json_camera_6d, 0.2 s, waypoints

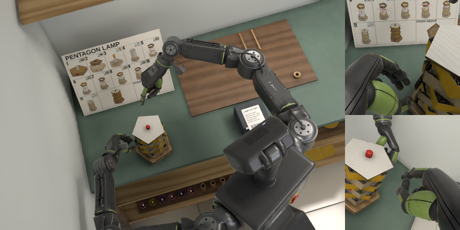R -69 -81 1775, 9 61 79, -89 41 -22, 0, tips 33 79 94, 29 110 121, 5 40 64, -10 38 59, -22 38 55. L -170 120 1811, 59 11 80, 46 76 -45, 17, tips 15 -31 124, 23 -63 125, 6 -63 125, -10 -40 66, -21 -39 59. Base. Camera 1740, -9 -46 -88
{"right": {"position": [-0.069, -0.081, 1.775], "rotation": [0.454, 0.679, -0.577, -0.887, 0.409, -0.217], "gripper": 0.000, "thumb": [0.033, 0.079, 0.094], "index": [0.029, 0.110, 0.121], "middle": [0.005, 0.040, 0.064], "ring": [-0.010, 0.038, 0.059], "little": [-0.022, 0.038, 0.055]}, "left": {"position": [-0.170, 0.120, 1.811], "rotation": [0.662, -0.635, -0.397, 0.464, 0.764, -0.449], "gripper": 0.017, "thumb": [0.015, -0.031, 0.124], "index": [0.023, -0.063, 0.125], "middle": [0.006, -0.063, 0.125], "ring": [-0.010, -0.040, 0.066], "little": [-0.021, -0.039, 0.059]}, "base": [0.000, 0.000, 0.000]}

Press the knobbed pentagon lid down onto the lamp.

{"right": {"position": [-0.052, -0.024, 1.710], "rotation": [0.386, 0.795, -0.469, -0.906, 0.423, -0.027], "gripper": 0.000, "thumb": [0.033, 0.079, 0.094], "index": [0.028, 0.110, 0.122], "middle": [0.005, 0.040, 0.064], "ring": [-0.010, 0.037, 0.059], "little": [-0.021, 0.038, 0.054]}, "left": {"position": [-0.170, 0.119, 1.809], "rotation": [0.659, -0.636, -0.400, 0.465, 0.763, -0.448], "gripper": 0.017, "thumb": [0.015, -0.031, 0.124], "index": [0.023, -0.062, 0.126], "middle": [0.007, -0.063, 0.125], "ring": [-0.010, -0.040, 0.066], "little": [-0.021, -0.039, 0.060]}, "base": [0.000, 0.000, -0.001]}
